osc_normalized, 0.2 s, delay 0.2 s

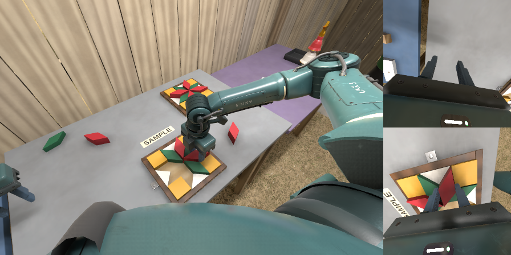R 379 -194 48, 0 -1 -100, -98 -22 1, 37. L 421 301 98, 1 0 -100, 23 -97 0, 47. Base. Head -26 48. Camera 100 -35 542, 60 -30 -74, -44 -90 0

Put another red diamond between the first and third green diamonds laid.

[0.001, 0.001, -0.002, 0.000, 0.000, 0.000, 0.05, 0.000, 0.000, 0.000, 0.000, 0.000, 0.000, 0.15, 0.000, 0.000, 0.000, 0.000, 0.000]
